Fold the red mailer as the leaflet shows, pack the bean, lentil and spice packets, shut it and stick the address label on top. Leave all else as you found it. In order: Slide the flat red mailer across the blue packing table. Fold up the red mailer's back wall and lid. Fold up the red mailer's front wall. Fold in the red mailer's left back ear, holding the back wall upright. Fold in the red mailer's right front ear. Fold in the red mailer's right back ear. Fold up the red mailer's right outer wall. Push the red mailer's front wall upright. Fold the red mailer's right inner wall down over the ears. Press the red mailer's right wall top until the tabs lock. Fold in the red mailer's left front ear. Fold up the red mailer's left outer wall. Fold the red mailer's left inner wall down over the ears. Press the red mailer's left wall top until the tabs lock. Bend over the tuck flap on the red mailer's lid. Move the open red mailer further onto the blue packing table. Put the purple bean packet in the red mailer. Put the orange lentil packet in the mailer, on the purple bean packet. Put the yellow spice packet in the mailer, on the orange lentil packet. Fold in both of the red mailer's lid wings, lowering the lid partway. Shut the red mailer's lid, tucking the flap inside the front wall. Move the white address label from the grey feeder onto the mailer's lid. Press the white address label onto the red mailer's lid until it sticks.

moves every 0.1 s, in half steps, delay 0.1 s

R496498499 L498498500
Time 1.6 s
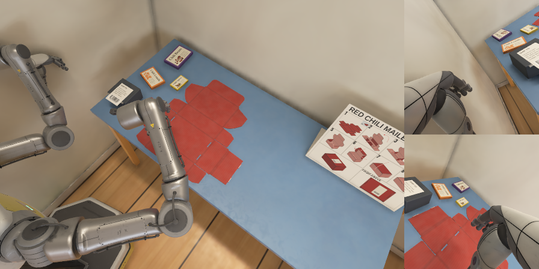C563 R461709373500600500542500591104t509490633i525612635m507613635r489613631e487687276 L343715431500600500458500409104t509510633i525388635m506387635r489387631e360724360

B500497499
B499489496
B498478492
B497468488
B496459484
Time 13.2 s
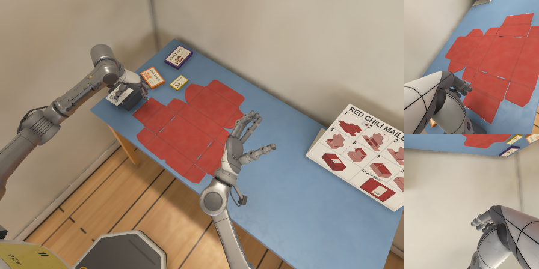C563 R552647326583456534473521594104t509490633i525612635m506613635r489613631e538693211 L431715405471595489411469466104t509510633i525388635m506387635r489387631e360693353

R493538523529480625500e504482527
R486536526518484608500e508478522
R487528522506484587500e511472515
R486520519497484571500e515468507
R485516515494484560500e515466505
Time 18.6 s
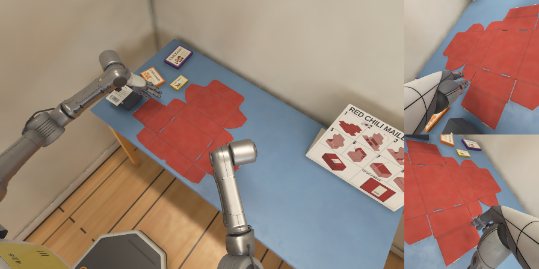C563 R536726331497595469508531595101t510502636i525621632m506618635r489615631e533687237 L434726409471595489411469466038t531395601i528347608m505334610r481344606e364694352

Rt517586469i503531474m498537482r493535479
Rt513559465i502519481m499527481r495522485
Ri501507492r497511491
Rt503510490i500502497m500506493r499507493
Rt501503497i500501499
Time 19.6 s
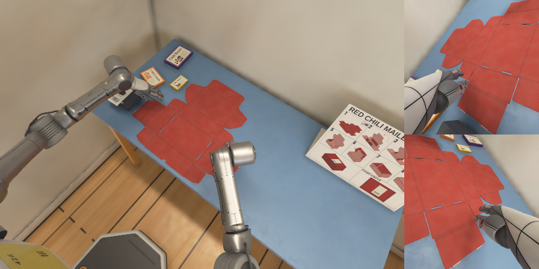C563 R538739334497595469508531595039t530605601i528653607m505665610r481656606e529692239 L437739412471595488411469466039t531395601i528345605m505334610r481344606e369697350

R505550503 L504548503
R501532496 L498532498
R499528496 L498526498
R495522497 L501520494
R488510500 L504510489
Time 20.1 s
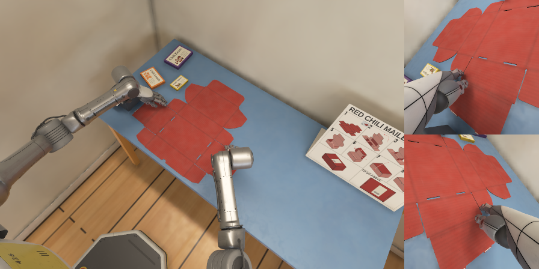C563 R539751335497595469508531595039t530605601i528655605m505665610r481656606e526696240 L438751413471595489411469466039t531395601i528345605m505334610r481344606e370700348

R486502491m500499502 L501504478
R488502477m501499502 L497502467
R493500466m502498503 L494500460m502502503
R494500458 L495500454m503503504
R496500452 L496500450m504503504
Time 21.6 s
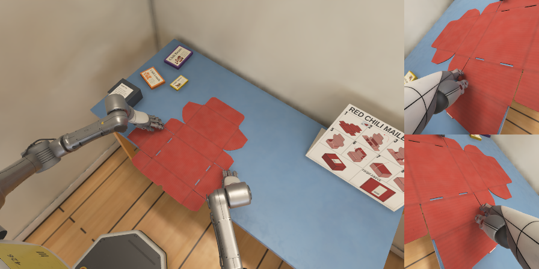C563 R535752303498596471509529595039t530605601i528655605m505664612r481656606e532703205 L436752378473596490411471464039t531395601i528345605m505334610r481344606e353718333

R498502461m502500498 L496502460m504502503
R497502473m501501497 L496502471m504502502
R499502485m501502495
Rm501503494 Lm504502502
R498502498m501503494 L499504496
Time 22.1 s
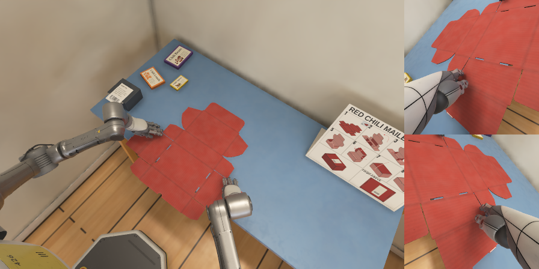C563 R535752296498596471509529595040t530605601i528655605m505667609r481656606e533703200 L436751371473596490411471464038t531395601i528345605m505336612r481344606e352719330

Rm501501496
Rm501499499
R500494500m501498501 L498500498m505500499
R506472501m501500501 L497478504m505500499
R518452504500498500500 L497458504m505500498
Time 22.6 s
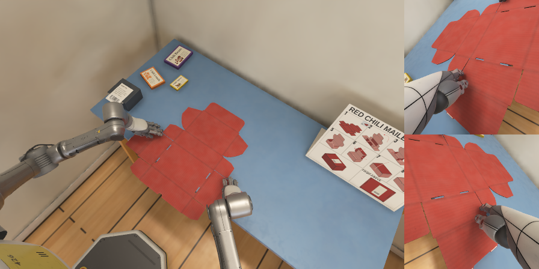C563 R535752296497595469508531595040t530604601i528655605m505666606r481656606e534702200 L436751371473596489411471464038t531395601i528345605m506336613r481344606e352719331

R535462509508488500500m500502500 L507468469503498496500m500497496
R548482514514478501500m499500502 L514490425507494487500m496496495
R556490516518474502500m499499503 L518504402508492483500
R556492516520472502500m499497504 L519506400508492483500
R558494516520472500500m500498503 L521508400508492483500
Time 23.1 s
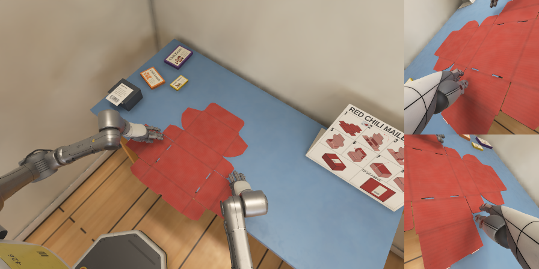C563 R546745300500598479492521598040t530604601i528655605m505667608r481656606e537696200 L440747357482598493411481459037t531395601i528345605m505338615r481344605e350726321

R559498521518472500500 L520508402508490483500
R557510532518472502500 L518508402508490483500
R556524544518470504500 L518508402508492483500
R557532551517468506500 L520508402508492483500
R551532548517470506500 L520508402508492483500
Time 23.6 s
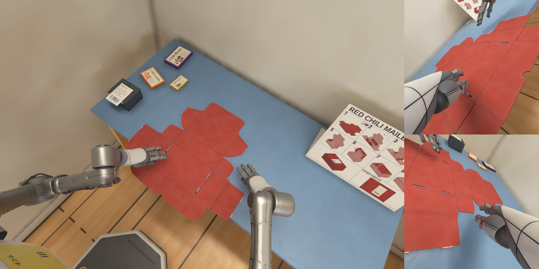C563 R563748310500600496464504593039t530604601i528655605m505666610r481656606e538693213 L446749331498600500413498451037t531395601i528345605m505338615r481344605e348737299

R531518529512482502500 L519510400508492483500
L517508408508492483500
L509504438
hold
hold
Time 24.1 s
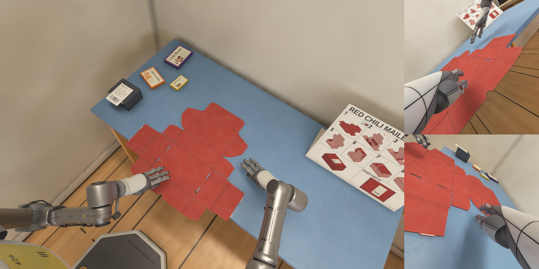C563 R568752316498600503454496589039t530604601i528655605m505666610r481656606e537691221 L451750310510599507417512446037t531395601i528345605m505338615r481344605e348742282

L499500504
hold
L496498497500500498500
R496496497
R495494497
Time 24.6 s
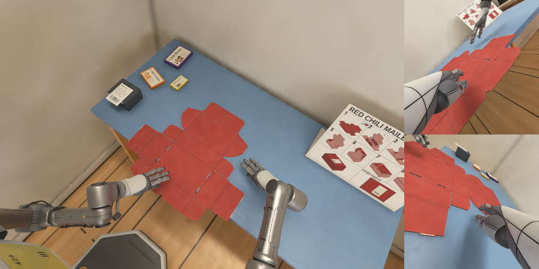C563 R568752316498600503454497589039t530604601i528655605m505666610r481656606e537691221 L451750310510599507417512446037t531395601i528345605m505338615r481344605e347742282

hold
hold
hold
R498502500 L498516498
R498508502 L497536495500498500500
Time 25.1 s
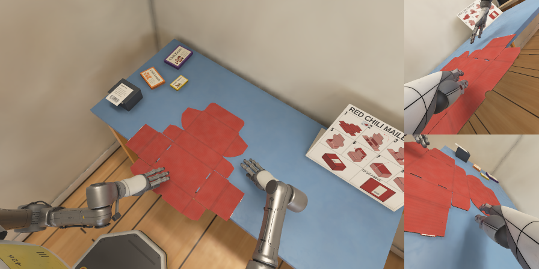C563 R568752316498600503454497589039t530604601i528655605m505666610r481656606e537692221 L452752310510599507417512446037t531395601i528345605m505338615r481344605e347742281

R498512502 L495544493
R498512502 L495542493
R498512502500498498500 L496536497
R498512502 L496528499
R498510502 L498520500
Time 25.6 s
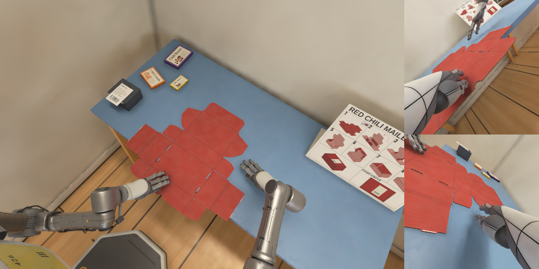C563 R568756316498600503454497589039t530604601i528655605m505666610r481656606e536693223 L451762309510599507417512445038t531395601i528345605m505337613r481344605e343742277

R498508502 L498516500
R500506502500500500500 L498518502m499498497
L498518502
L498518502m499499498
L500516502m499499497
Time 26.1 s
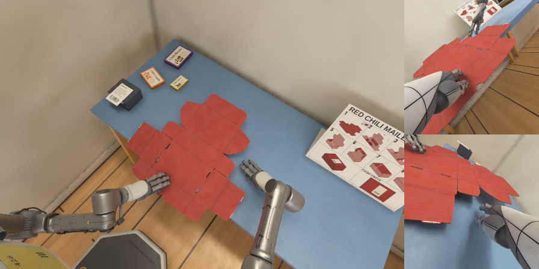C563 R568758317498600503454497589039t530604601i528655605m505666610r481656606e535693224 L451766309512599508417514445039t531395601i528345605m505334610r481344605e341741276

L498512502m499500499
R493500503502500500500 L498506500m500499497
R468508526511500504500 Lm500499497
R444518552518500510500 Lm500499497
R442518553518500510500 Lm500497494
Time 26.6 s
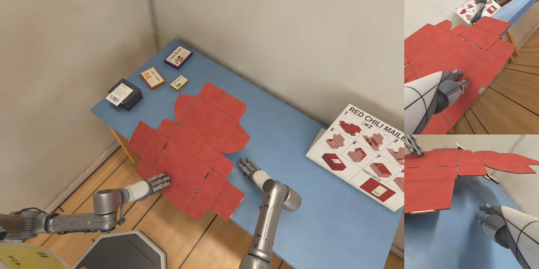C563 R562760323494599510454488588039t530604601i528655605m505666610r481656606e532696226 L451767309511599508417514445039t531395601i528345605m505334610r481344605e341742276

R452510543515500507500 L498502502m500498495
R458508536511500504500 Lm499496493
R460506537511500504500 Lm499497493
R462504537511500504500 Lm499500497
R464504533509500504500 L498500502m499501500
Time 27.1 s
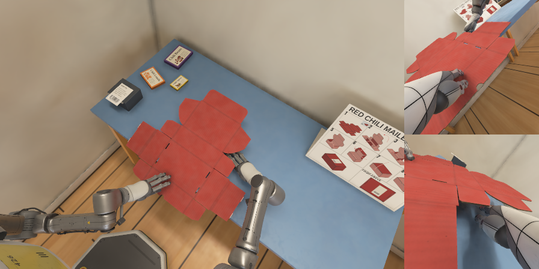C563 R551763334489597521455476586039t530604601i528655605m505666610r481656606e527701230 L451767309511599508417514445041t531395601i528345605m504330602r481343604e341741275

R460504535509500504500 L500486502m500505508
R465502531507500504500 L502468502m501503507
R478498518 L502460502
R491496504502500500500 L505460507
L526466534m500501501
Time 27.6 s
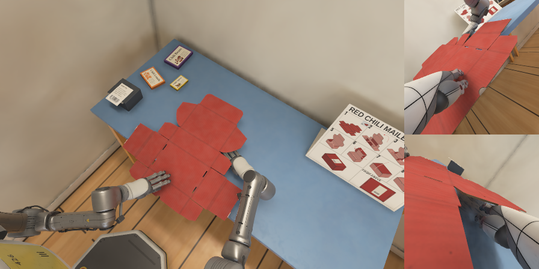C563 R544764340486596526456470585039t530604601i528655605m505665610r481656606e523703234 L452760310510599507417512445039t531395601i528345605m505334609r481344605e345742278

L550470566
L560472582e573488579
Ri501500499 L557476579e565484573
L534500550e535490540
Ri501501499 L511526517e505498505
